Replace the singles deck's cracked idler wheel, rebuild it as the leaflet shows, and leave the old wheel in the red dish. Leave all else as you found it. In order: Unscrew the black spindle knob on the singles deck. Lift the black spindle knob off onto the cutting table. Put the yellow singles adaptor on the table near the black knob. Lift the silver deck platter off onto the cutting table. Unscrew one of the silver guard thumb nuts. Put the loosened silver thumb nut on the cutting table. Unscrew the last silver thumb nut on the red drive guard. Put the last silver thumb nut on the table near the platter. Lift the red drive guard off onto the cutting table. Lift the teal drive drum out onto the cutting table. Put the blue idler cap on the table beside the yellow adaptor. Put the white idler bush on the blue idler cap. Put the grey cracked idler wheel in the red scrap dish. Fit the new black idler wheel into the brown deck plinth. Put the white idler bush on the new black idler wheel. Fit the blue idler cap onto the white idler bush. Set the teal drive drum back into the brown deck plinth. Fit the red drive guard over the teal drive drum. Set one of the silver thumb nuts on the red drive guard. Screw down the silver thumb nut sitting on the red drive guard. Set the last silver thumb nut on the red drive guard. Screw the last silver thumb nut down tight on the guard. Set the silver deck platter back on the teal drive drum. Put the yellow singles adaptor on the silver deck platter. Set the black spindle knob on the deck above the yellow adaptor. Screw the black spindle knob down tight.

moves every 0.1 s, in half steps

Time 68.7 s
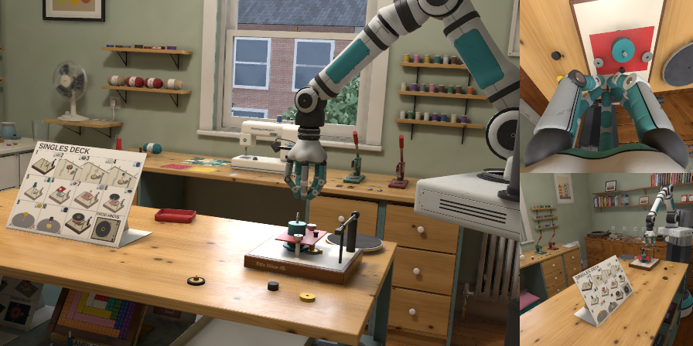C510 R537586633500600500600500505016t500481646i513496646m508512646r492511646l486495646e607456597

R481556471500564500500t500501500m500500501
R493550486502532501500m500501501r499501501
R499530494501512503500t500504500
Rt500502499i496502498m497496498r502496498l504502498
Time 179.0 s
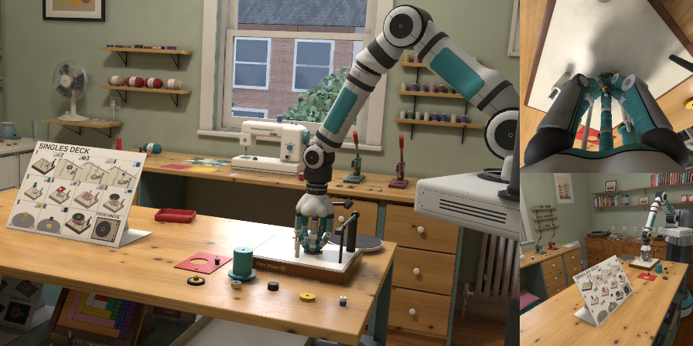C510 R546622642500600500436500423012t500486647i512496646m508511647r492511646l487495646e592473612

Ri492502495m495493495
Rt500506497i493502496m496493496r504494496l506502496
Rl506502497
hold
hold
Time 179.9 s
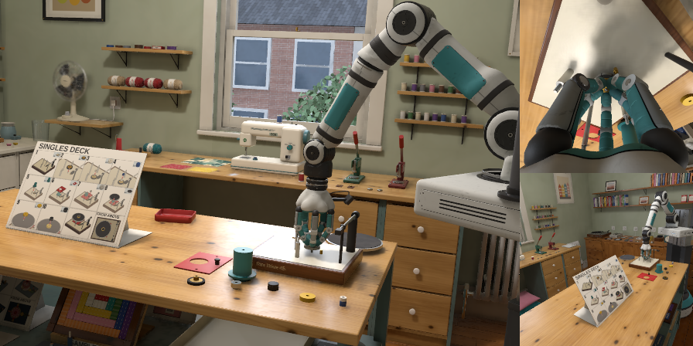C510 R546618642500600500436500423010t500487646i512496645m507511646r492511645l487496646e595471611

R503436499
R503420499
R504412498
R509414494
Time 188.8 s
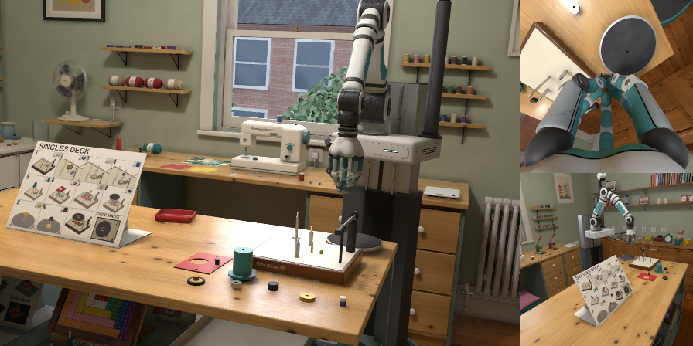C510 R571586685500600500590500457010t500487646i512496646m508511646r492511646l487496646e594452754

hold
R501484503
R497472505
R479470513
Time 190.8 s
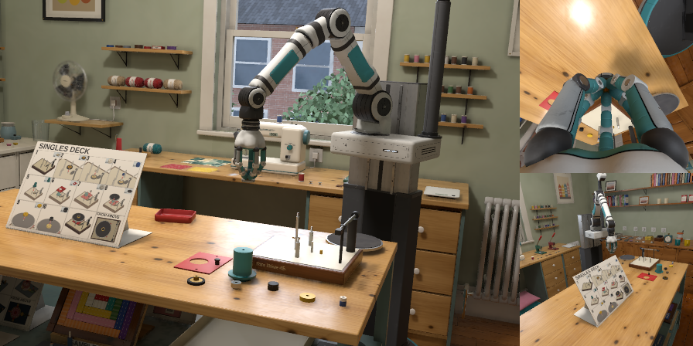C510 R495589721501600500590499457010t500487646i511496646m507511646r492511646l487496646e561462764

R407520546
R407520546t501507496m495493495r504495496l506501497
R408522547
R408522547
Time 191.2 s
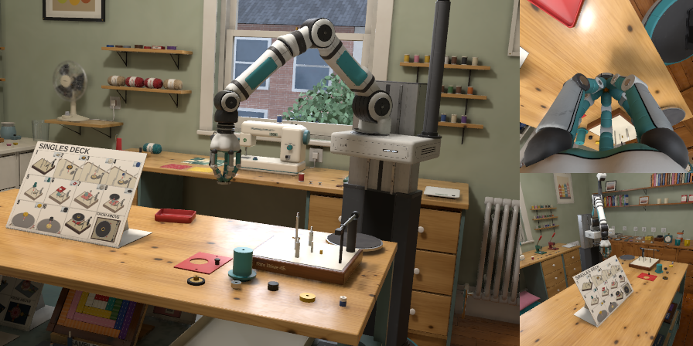C510 R475594730501600500590499457010t500487646i511496646m507511646r492511646l487496646e549471766

R408524547
R408524547
R410526545
R410530545
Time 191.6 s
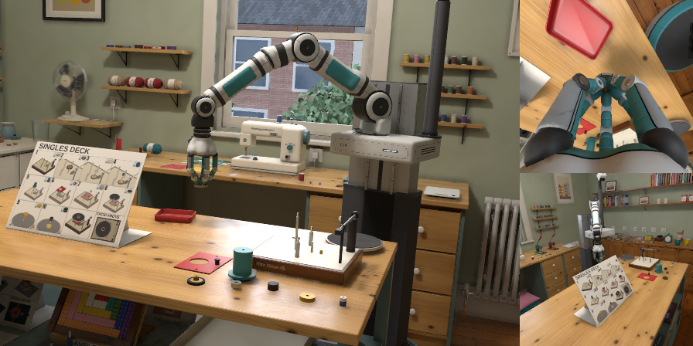C510 R457599739501600500590499457010t500487646i511496646m507511646r492511646l487496646e536484769

R411532544
R418536539
R431540535
R457544524
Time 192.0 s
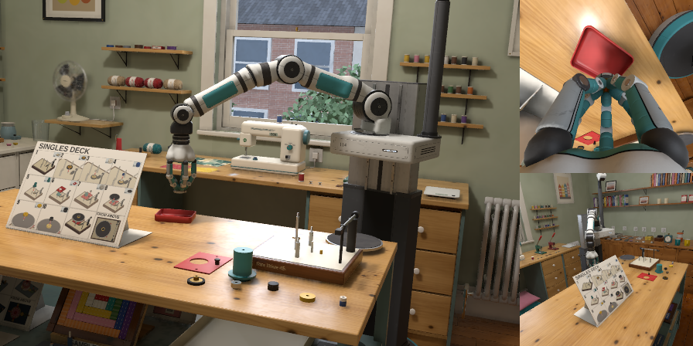C510 R438607748501600500590499457010t500487646i511496646m507511646r492511646l487496646e526504773

R481540511
R497522501
hold
hold
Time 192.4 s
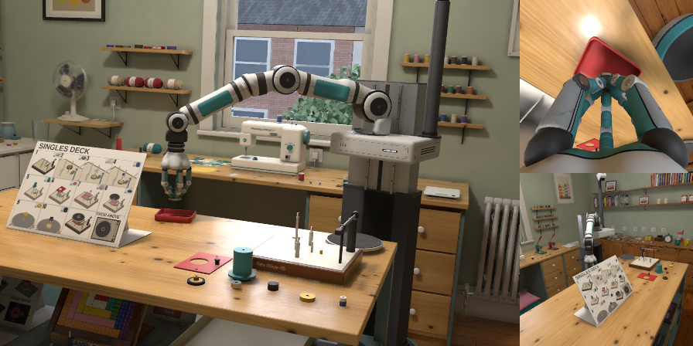C510 R433614750500600500590500457010t500487646i511496646m507511646r492511646l487496646e524510773

hold
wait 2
Rt501507496i495502497m496493496r503495498
R506496499
hold
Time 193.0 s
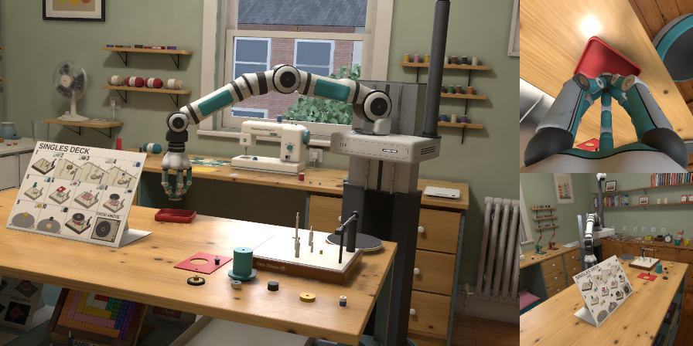C510 R434614750500600500590500457010t500487646i511496646m507511646r492511646l487496646e524510773

hold
R503498499
hold
R504506501
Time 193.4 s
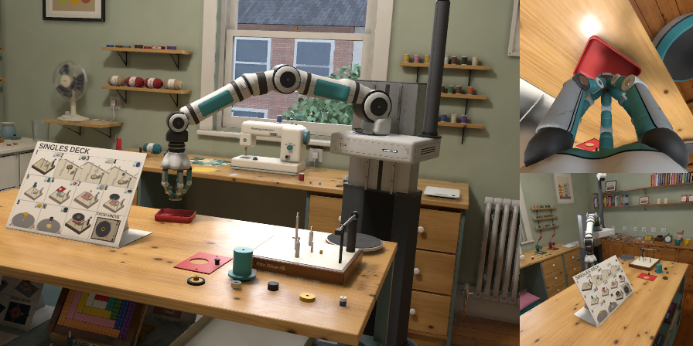C510 R434614750500600500590500457010t500487646i511496646m507511646r492511646l487496646e524510773

R506524499
R507544497
R508560496
R507558497
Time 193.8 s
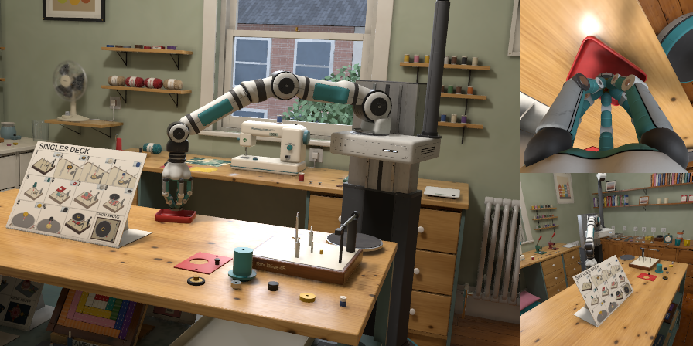C510 R434623749500600500590500457010t500487646i511496646m507511646r492511646l487496646e523516772

R506544499t501507496i495501497m496492495r504494496l506502496
R502526501
R502516501
R503510502
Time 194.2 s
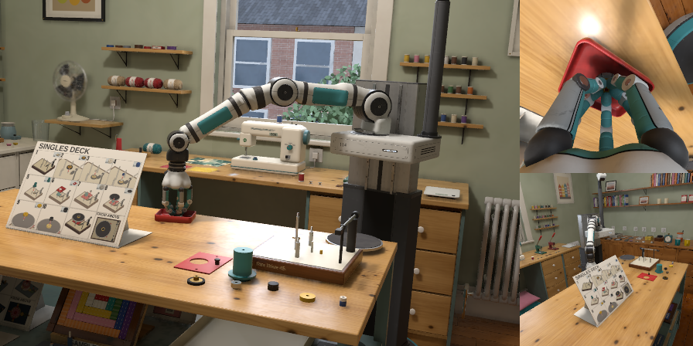C510 R435631749500600500590500457010t500487646i512496646m508511646r492511646l487496646e523521772

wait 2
R503496499
hold
Rt500504498i497501498m497496497r502497498l503501498
Rt500501500i499500500m500499500r500499500l501500500
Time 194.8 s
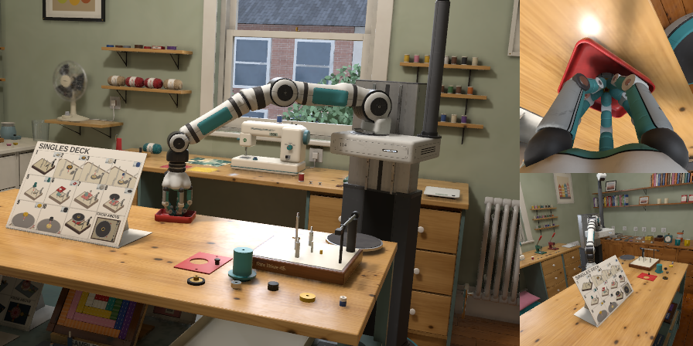C510 R435631749500600500590500457010t500487646i512496646m508511646r492511646l487496646e523521772

R503494499t500499500i501500500m500501500r500501500l499500500
Rm501501500r500501500
R502494501t500499499i501500499r499501499l499500499
R503494502i501499500m501501500l499500500
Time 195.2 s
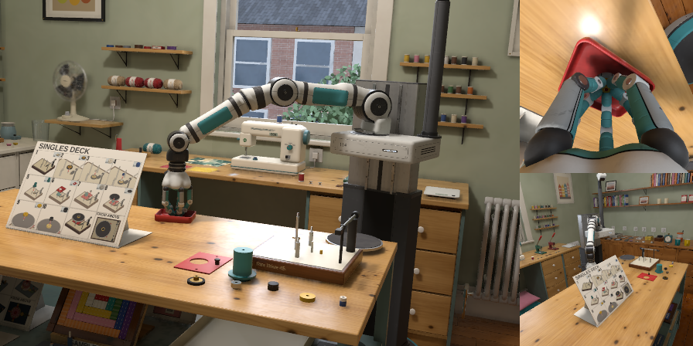C510 R435631749500600500590500457013t500486646i513496646m508512646r492512646l486495646e523521772

R503490502t500496500i504499500m502503500r497503500l496499500
R503488499r498503500
R503490499i504499500m502502500
Rt500498501i503499501m502502501r499502501l498499501
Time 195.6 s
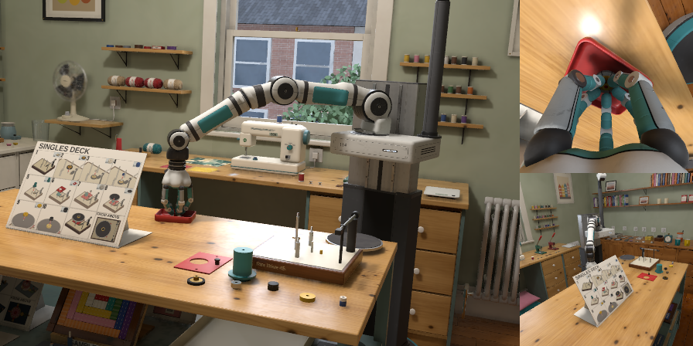C510 R435629749500600500590500457020t500482646i516495646m510515646r489515646l483495646e523520772

hold
hold
R502486501t500499500
R504470501
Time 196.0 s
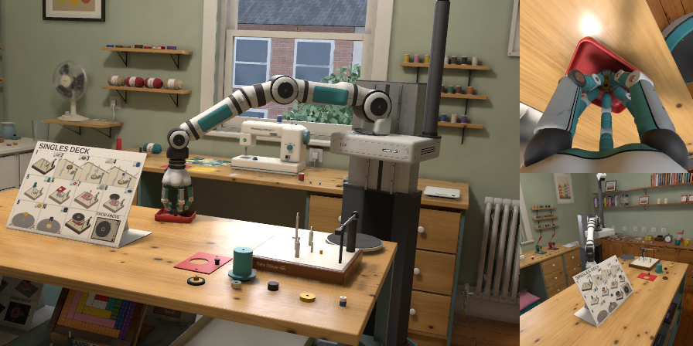C510 R435627749500600500590500457023t500481647i518494646m512516647r489516647l481494646e523519772

R511456502
R520448506
R542436513
R560426518
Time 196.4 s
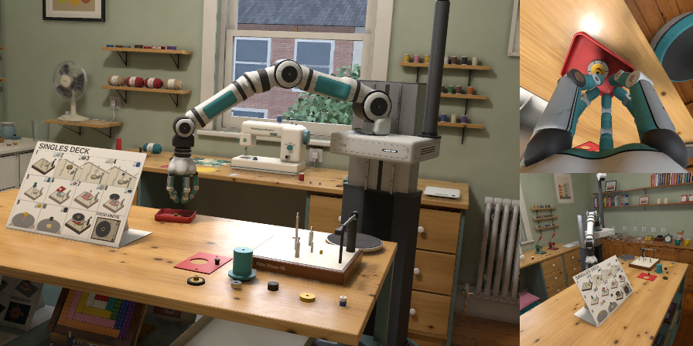C510 R441616751500600500590500457024t500480647i518494646m512516647r489516647l481494646e526505773

R574424523
R580430524
R582434526
R583436524
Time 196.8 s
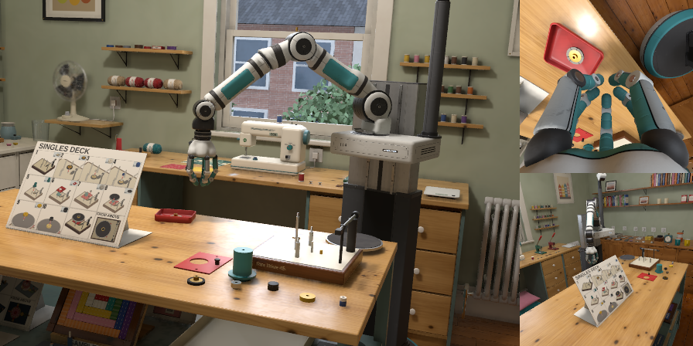C510 R457601756499600500590501457024t500480647i518494646m512516647r489516647l481494646e536481776

R584438525
R588442527
R589446528
R589450528
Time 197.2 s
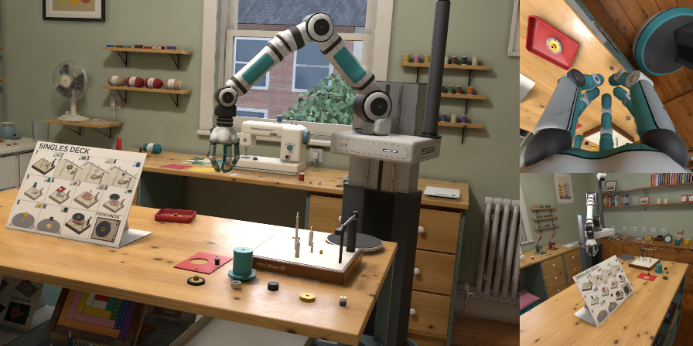C510 R476589762499600500590501457024t500480647i518494646m512516647r489516647l481494646e551464780

R589458528
R583468527
R563490521
R542508513
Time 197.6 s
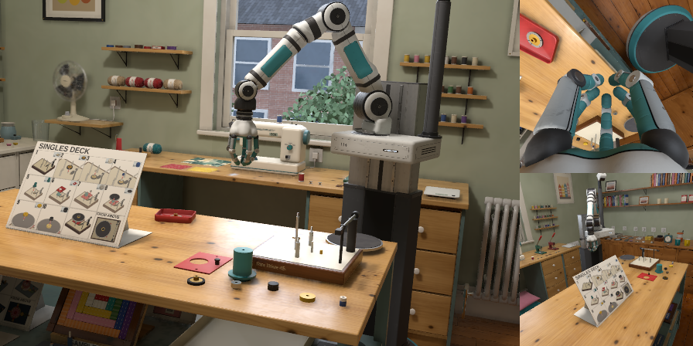C510 R491585767499600500590500457024t500480647i518494646m512516647r489516647l481494646e564454784

R520510506
hold
R502500501
hold
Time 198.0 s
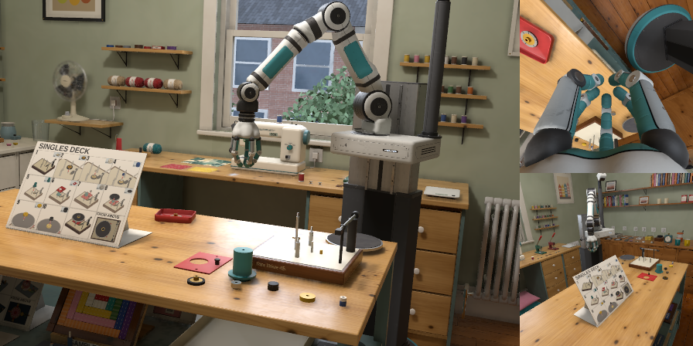C510 R493586767500600500590500457024t500480647i518494646m512516647r489516647l481494646e565454784

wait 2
R501498503
hold
R501500503
hold
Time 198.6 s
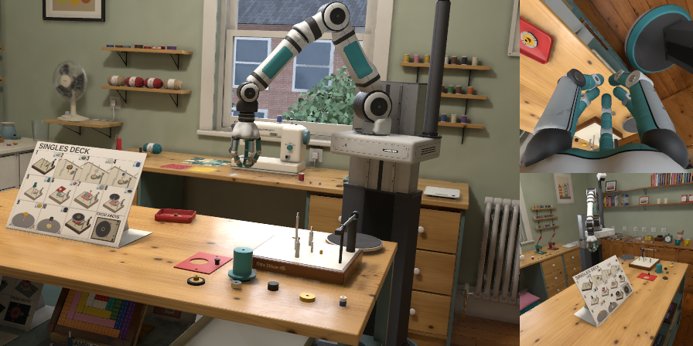C510 R492586767500600500590500457024t500480647i518494646m512516647r489516647l481494646e565454784

hold
hold
B499501498
B498504494
B495510487
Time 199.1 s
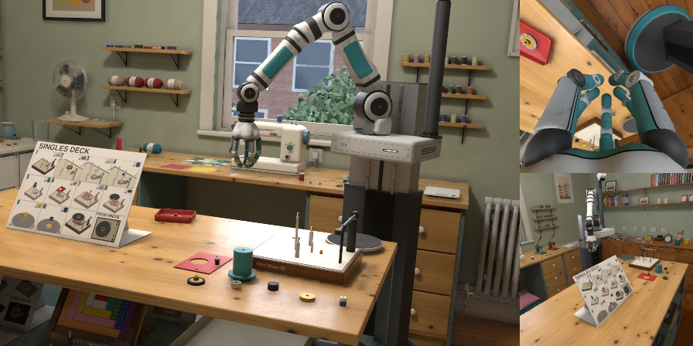C510 R493587769500600500590500456024t500480647i518494646m512516647r489516647l481494646e565454785

B493515479
B490520471
B488525464
B486530458
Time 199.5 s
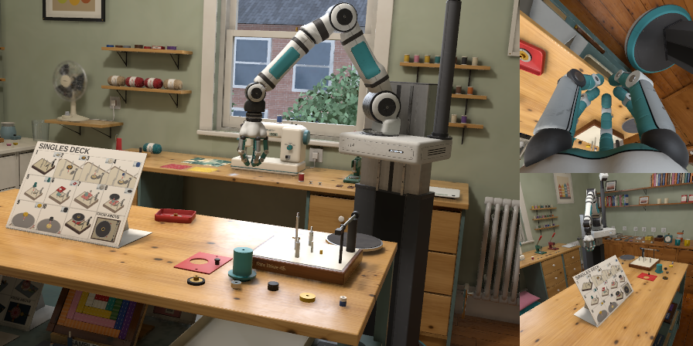C510 R500586779500600500585500447024t500480647i518494646m512516647r489516647l481494646e573454787

B485534452
B483538446
B481542440
B480545435
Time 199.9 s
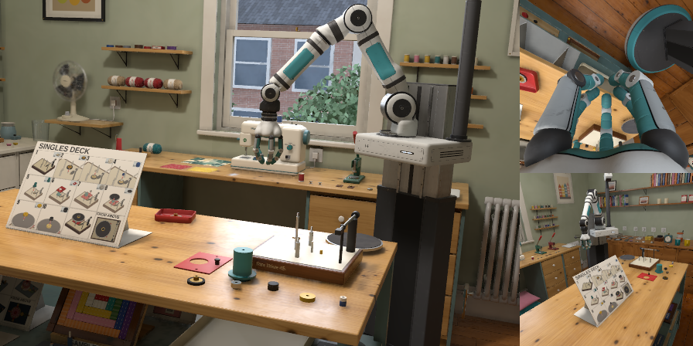C510 R513587792500600500577500436024t500480647i518494646m512516647r489516647l481494646e587454791

B479548431
B478551427
B476554423
B476556421
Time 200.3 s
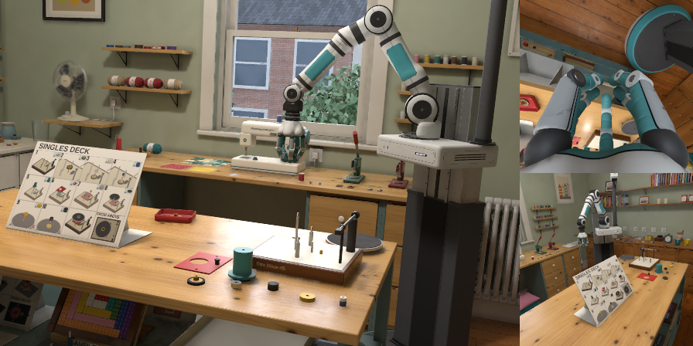C510 R539587811500600500559500419024t500480647i518494646m512516647r489516647l481494646e607454792

B476557419
B476558418
B475558417
B475558418
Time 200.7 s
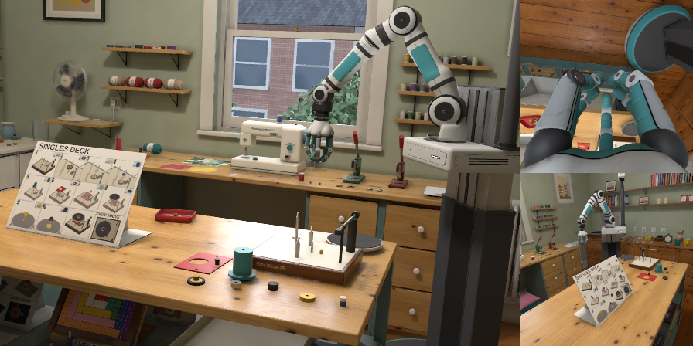C510 R568586823500600500537500407024t500480647i518494646m512516647r489516647l481494646e630454787

B475558418
B476557419
B476555422
B477553425
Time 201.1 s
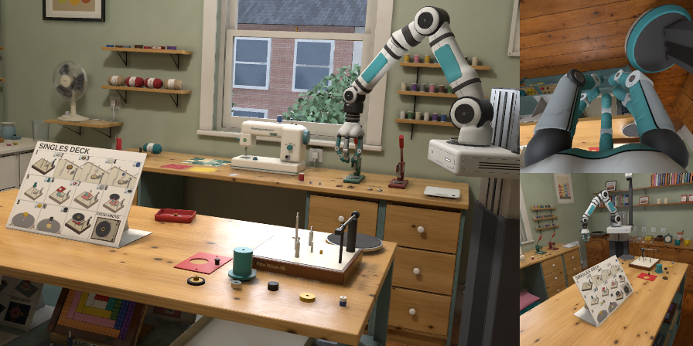C510 R599586827500600500514500401024t500480647i518494646m512516647r489516647l481494646e651454778

B478551428
B479548432
B480545436
B482541441
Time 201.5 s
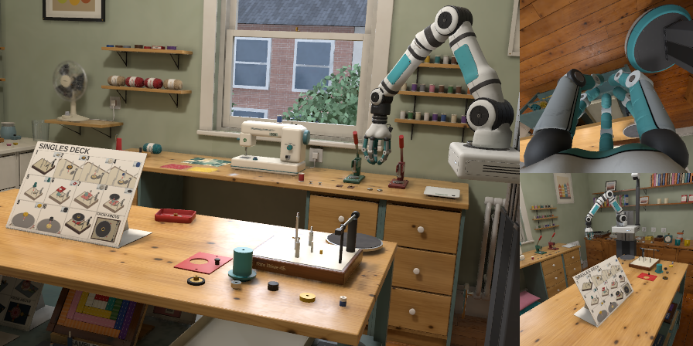C510 R625586825500600500494500400024t500480647i518494646m512516647r489516647l481494646e666454766

B483537447
B485532453
B487528459
B489523466
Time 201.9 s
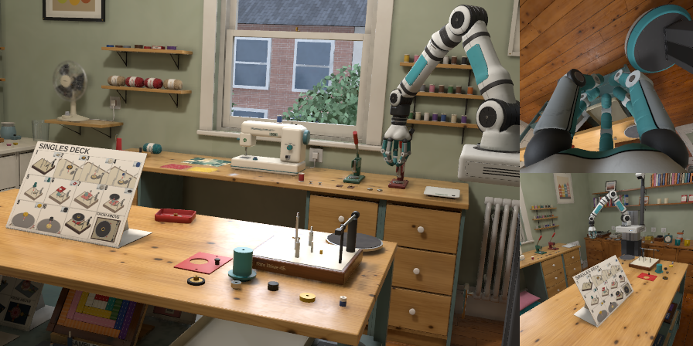C510 R641586820500600500481500402024t500480647i518494646m512516647r489516647l481494646e675454756

B491519474
B493514481
B496508488
B498503495
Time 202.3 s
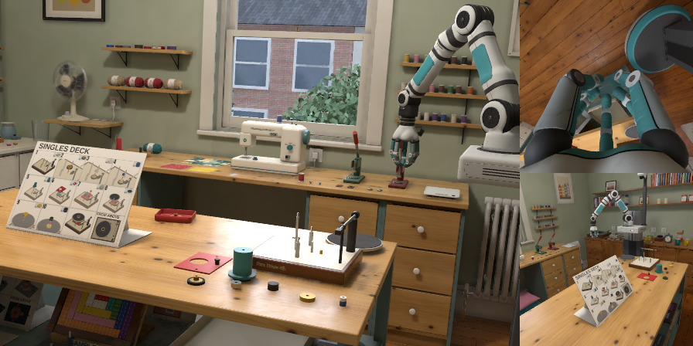C510 R647586818500600500476500403024t500480647i518494646m512516647r489516647l481494646e679454751

R501500503
hold
hold
hold
hold
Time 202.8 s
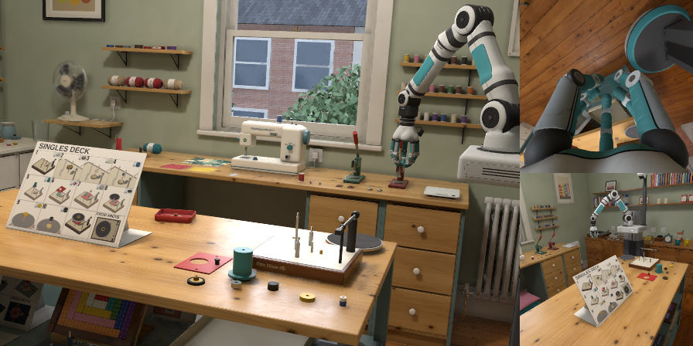C510 R647586818500600500476500403024t500480647i518494646m512516647r489516647l481494646e679454751

B499503499
B498508496
B496514493
B494520491
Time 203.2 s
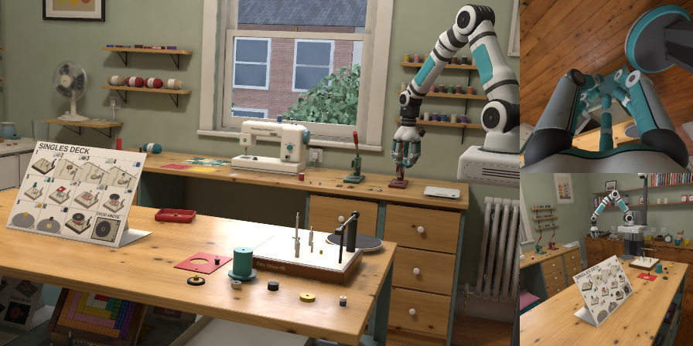C510 R648587815500600500474500403024t500480647i518494646m512516647r489516647l481494646e679454748

B493525489
B492530487
B490535484
B488540482
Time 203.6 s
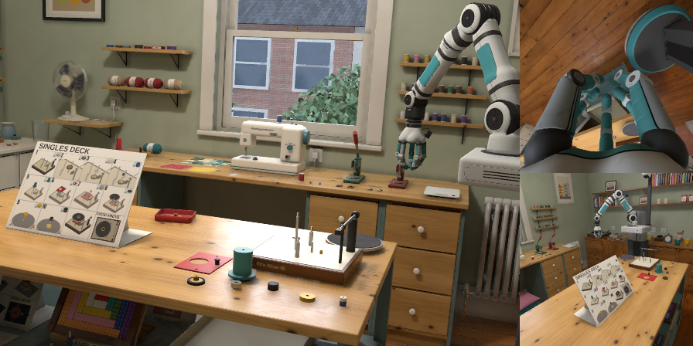C510 R651587804500600500470500405024t500480647i518494646m512516647r489516647l481494646e678454736

B487545480
B487549479
B486552477
B485555475
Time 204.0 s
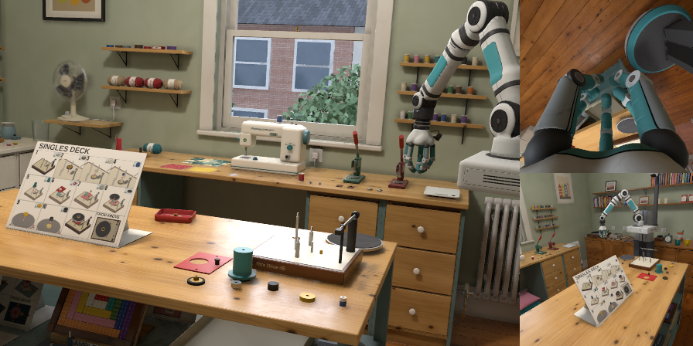C510 R654586788500600500465500406024t500480647i518494646m512516647r489516647l481494646e677454717

B484558474
B484560473
B484561473
B483562472
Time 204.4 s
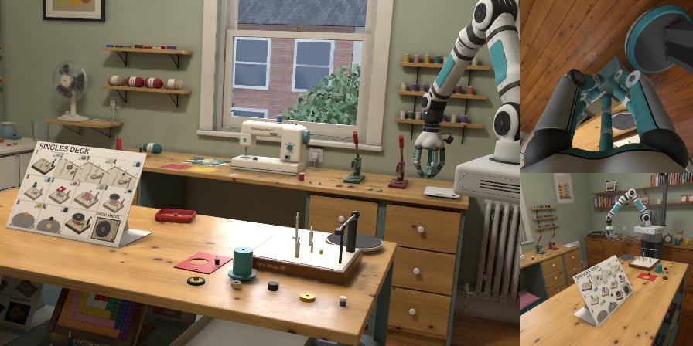C510 R656586763500600500457500410024t500480647i518494646m512516647r489516647l481494646e674454694

B483563472
B483563472
B484562472
B484561473
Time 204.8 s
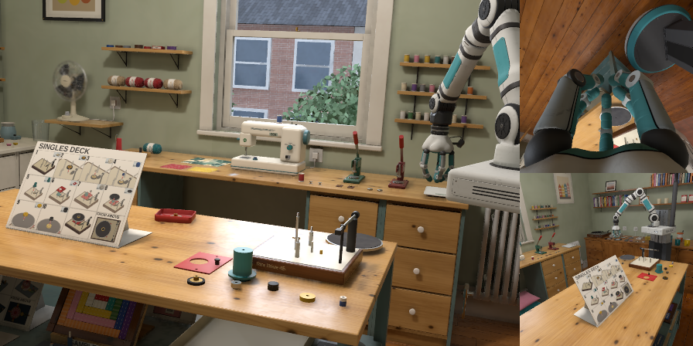C510 R657586740500600500449500414024t500480647i518494646m512516647r489516647l481494646e668454670

B484559474
B484557475
B485554475
B486551477
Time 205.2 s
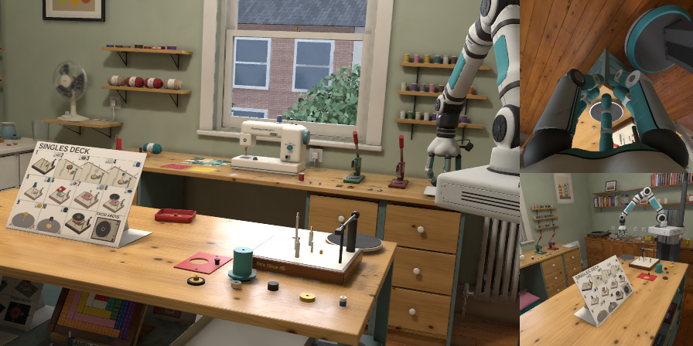C510 R655586719500600500443500418024t500480647i518494646m512516647r489516647l481494646e662454648

B487547479
B488543481
B490538483
B491533485
